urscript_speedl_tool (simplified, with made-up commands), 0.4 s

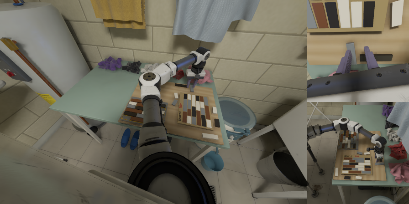R 269 478 570, 0 100 0, -100 0 2, 32. Base. Camera 1321, 0 76 66, 100 0 0

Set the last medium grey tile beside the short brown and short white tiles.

speedl(in_tool([-0.031, -0.050, 0.018, -0.01, 0.01, 0.31]), a=5)
rq_move(180)
set_base([0.000, 0.000, 0.000])
